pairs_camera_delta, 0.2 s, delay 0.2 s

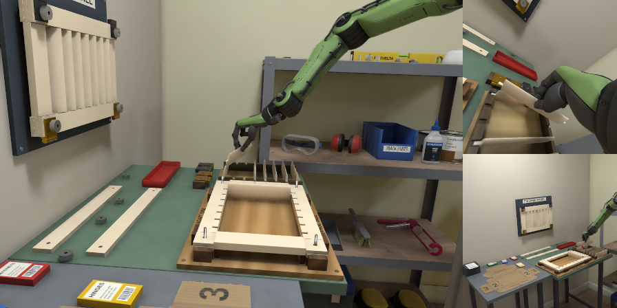R 33 -24 1194, -25 87 42, -86 -40 32, 0, tips 14 40 125, 24 55 126, 5 55 126, -10 42 56. Base. Camera 364, 4 -97 -23

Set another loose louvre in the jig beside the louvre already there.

position x=+11 y=-7 z=-27 rotation rx=+2.5 ry=+11.4 rz=+11.5 thumb thumb_x=+2 thumb_y=+21 thumb_z=-9 index index_x=-2 index_y=-10 index_z=-4 middle middle_x=+0 middle_y=-10 middle_z=-5 ring ring_x=+0 ring_y=+0 ring_z=+0 | base forward=+0 left=+0 turn_left=+0.0
